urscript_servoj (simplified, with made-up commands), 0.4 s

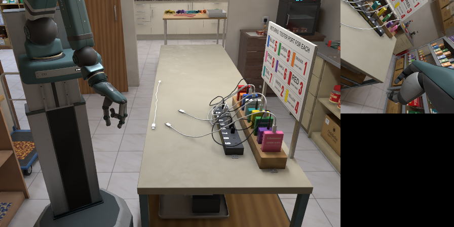R joints -21 27 143 -30 -27, 445 143 186, 20 -22 -96, 74 67 0, 14, tips 15 26 124, 15 68 126, 6 43 74. Torso joints 800. Base. Camera 1270 -58 639, -80 40 -45, 45 89 -1
servoj([-0.3595, 0.4645, 2.4912, -0.5169, -0.4743])
rq_move(218)
set_thumb([0.015, 0.026, 0.124])
set_index([0.015, 0.068, 0.126])
set_middle([0.006, 0.043, 0.074])
set_torso([0.800])
set_base([0.000, 0.000, 0.0000])

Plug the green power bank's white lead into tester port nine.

servoj([-0.3622, 0.4638, 2.4956, -0.5231, -0.4710])
set_thumb([0.015, 0.027, 0.124])
set_middle([0.006, 0.043, 0.073])
set_base([0.027, 0.003, 0.2479])
